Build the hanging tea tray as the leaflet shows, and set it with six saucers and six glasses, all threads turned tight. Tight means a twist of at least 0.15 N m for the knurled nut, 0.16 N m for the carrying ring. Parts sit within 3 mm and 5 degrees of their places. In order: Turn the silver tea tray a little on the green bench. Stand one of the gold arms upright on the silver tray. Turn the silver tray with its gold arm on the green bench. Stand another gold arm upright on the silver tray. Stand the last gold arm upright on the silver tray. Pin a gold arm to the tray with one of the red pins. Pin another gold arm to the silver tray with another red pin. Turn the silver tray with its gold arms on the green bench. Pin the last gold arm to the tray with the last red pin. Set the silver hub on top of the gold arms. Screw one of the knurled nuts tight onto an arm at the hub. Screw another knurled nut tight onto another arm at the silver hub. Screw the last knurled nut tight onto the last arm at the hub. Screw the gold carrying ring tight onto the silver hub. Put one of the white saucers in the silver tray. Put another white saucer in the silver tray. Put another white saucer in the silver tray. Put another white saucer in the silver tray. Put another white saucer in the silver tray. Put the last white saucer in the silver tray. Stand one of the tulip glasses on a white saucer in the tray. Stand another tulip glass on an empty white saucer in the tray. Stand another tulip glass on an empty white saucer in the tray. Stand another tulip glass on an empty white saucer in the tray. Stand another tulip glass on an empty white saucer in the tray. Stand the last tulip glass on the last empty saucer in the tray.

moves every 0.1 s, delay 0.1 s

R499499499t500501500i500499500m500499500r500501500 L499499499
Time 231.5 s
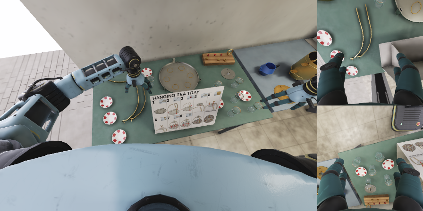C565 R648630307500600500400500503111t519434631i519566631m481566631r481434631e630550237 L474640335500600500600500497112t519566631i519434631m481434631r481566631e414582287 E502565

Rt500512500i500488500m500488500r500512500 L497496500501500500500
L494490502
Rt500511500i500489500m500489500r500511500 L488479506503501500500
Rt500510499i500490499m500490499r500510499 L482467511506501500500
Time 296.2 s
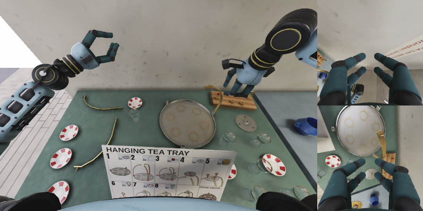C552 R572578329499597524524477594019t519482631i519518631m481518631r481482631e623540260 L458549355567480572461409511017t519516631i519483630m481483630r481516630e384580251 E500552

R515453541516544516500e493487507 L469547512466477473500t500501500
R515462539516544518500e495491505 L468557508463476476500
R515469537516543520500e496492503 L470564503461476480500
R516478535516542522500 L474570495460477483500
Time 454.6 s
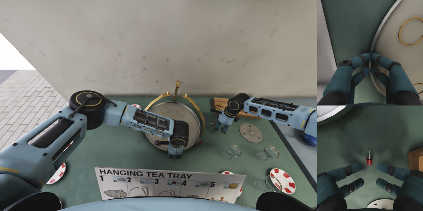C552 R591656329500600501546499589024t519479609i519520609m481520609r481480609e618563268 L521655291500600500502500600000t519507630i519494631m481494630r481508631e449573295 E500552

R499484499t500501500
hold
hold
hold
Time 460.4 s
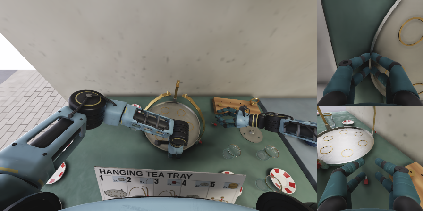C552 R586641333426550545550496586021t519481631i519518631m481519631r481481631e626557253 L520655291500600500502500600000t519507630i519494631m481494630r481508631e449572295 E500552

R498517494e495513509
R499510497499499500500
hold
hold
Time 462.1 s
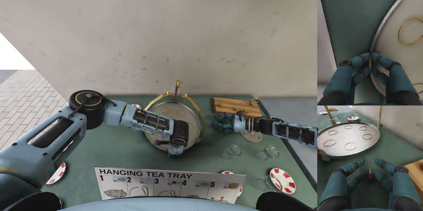C552 R586650331423550539545500589021t519481631i519518631m481519631r481481631e623564259 L520655291500600500502500600000t519507630i519494631m481494630r481508631e449572295 E500552

R500507499 Lt499478488
R499505499
hold
R499501499
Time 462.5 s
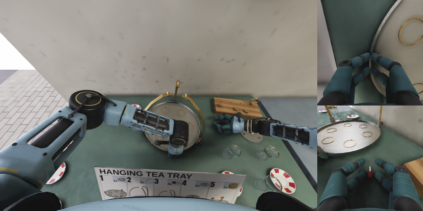C552 R586653331423550539545500589021t519481631i519518631m481519631r481481631e622566260 L520655291500600500502500600000t519507631i519494631m481494630r481508631e449572295 E500552

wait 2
Rm500492500r500507500
Rr500508500
hold
Rm500500501r500502501
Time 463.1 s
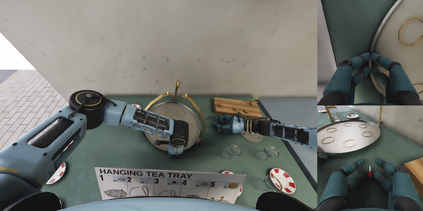C552 R586653331423550540545500589021t519481631i519518631m481516631r481483631e622567260 L521655291500600500502500600000t519507631i519494631m481495630r481508631e449572296 E500552

R500500499500499499500m499504501r499498501
Rm499505502r499496502
Rm499505502r499495502
R499500499500500500500
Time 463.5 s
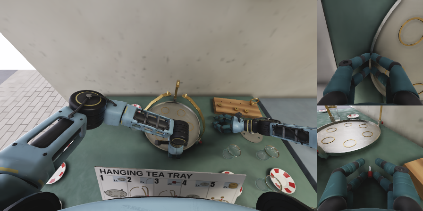C552 R586653331423550539545500589021t519481631i519518631m481514632r481486632e622566261 L521655291500600500502500600000t519507631i519494631m481495630r481508631e449572296 E500552

hold
Rm500502501
Rr500497501
Rr500498501
Rm500501500
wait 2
R499498499
R499495499
R499492499
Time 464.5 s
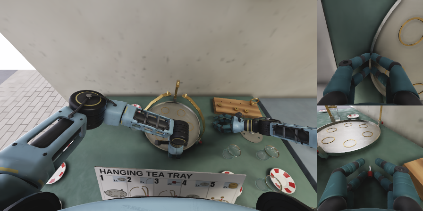C552 R586653331423550539545500589021t519481631i519518631m481517633r481485633e622566261 L520655291500600500502500600000t519507631i519494631m481494630r481508631e449572296 E500552

R499490499r500500501
R499490498r500501500
hold
R499496499
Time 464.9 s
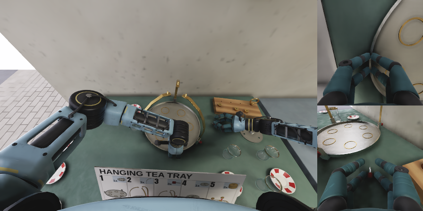C552 R586650331423550539545500589021t519481631i519518631m481517633r481483634e622565259 L520655291500600500502500600000t519507631i519494631m481494630r481508631e449572295 E500552

hold
R499499499
R499500499
R499501498
R499503498
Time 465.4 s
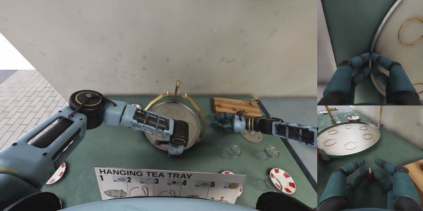C552 R586650331423550539545500589021t519481631i519518631m481517633r481484634e623565259 L520655291500600500502500600000t519507631i519494631m481494630r481508631e449572295 E500552

R499505498
R500506498
R500505499
R499503499
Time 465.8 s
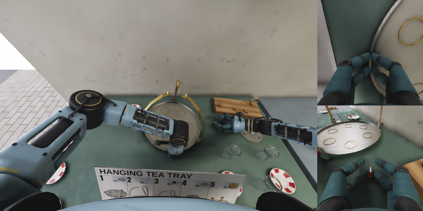C552 R586651331423550539545500589021t519481631i519518631m481517633r481484634e622566259 L520655291500600500502500600000t519507631i519494631m481494630r481508631e449572295 E500552

hold
hold
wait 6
Rm500489497r500509496
hold
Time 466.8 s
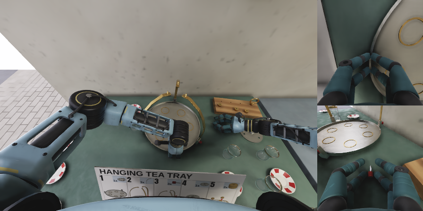C552 R586652331423550539545500589021t519481631i519518631m481517633r481484634e622566260 L520655291500600500502500600000t519507631i519494631m481494630r481508631e449572295 E500552

hold
Rm500490496r500509496
Rm500487494r500514494
Rr500515494
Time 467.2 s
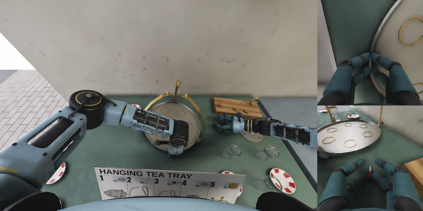C552 R586652331423550539545500589021t519481631i519518631m481512632r481488632e622566260 L520655291500600500502500600000t519507631i519494631m481494630r481508631e449572295 E500552

hold
Rm500488495r500515494
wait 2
R499498499
R499496499
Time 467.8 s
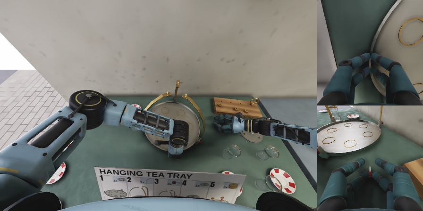C552 R586652331423550539545500589021t519481631i519518631m481512632r481489632e622566260 L520655291500600500502500600000t519507631i519494631m481494630r481508631e449572295 E500552

R499493499
R499492498
R499492498
R499493499 Lt501478487i499539464m499531478r499464472
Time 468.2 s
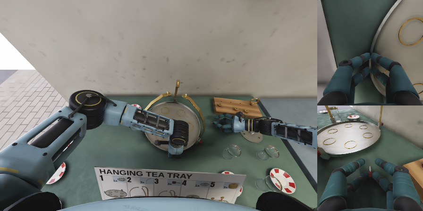C552 R586651331423550539545500589021t519481631i519518631m481512632r481489632e622565259 L520655291500600500502500600000t519507631i519494631m481494630r481508631e449572295 E500552

hold
hold
L499497499
hold
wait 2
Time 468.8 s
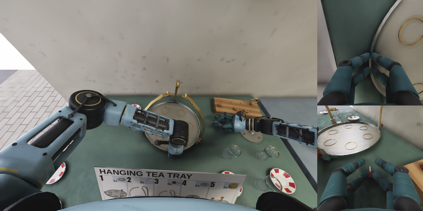C552 R586649331423550539545500589021t519481631i519518631m481512632r481489632e623564258 L520655291500600500502500600000t519507631i519494631m481495630r481508631e449572295 E500552

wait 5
L499496499
hold
L499495499
L500495499
L501494499
L503494499500500500500
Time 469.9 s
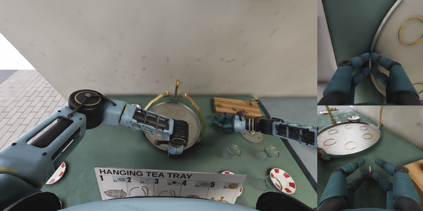C552 R586649331423550539545500589021t519481631i519518631m481512632r481489632e623564258 L520654291500600500502500600000t519507631i519494631m481495630r481508631e449572296 E500552

L507494499500498500500
L511495499500496500500
L516496500500495500500
L521496501501493500500
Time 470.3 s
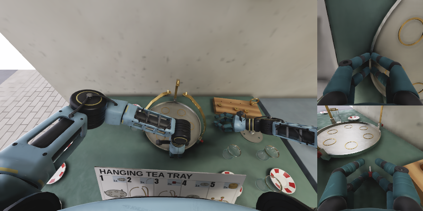C552 R586649331423550539545500589021t519481631i519518631m481512632r481489632e623564259 L522653291500600500500500600000t519507631i519494631m481495630r481508631e451572295 E500552

L526496501501492500500
L529497502501491500500
L528498502500491500500
L524498502500491500500
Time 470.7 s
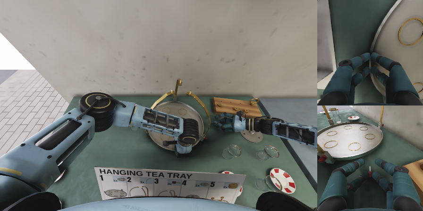C552 R586649331423550539545500589021t519481631i519518631m481512632r481489632e623564259 L530653292500600500490500600000t519507631i519494631m481495630r481508631e458573294 E500552

L519498502501493500500
L514499501501495500500
L509499501
L505500500
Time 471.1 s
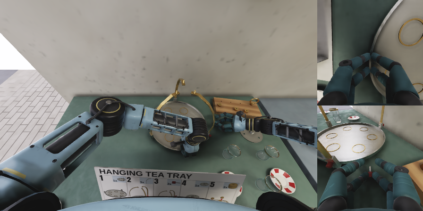C552 R586649331423550539545500589021t519481631i519518631m481512632r481489632e623564259 L537653293499600500482500598000t519508631i519495631m481494630r481508630e464575291 E500552

L502500500
L500500500
L500500500500500500500
hold
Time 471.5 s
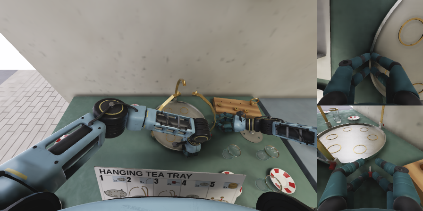C552 R586649331423550539545500589021t519481631i519518631m481512632r481489632e623564259 L539654293499600500480500598000t519507631i519494631m481494630r481508631e466575290 E500552

L499499499
hold
hold
hold
L499500499500500500500t500483491i500532475m500524484r500471481
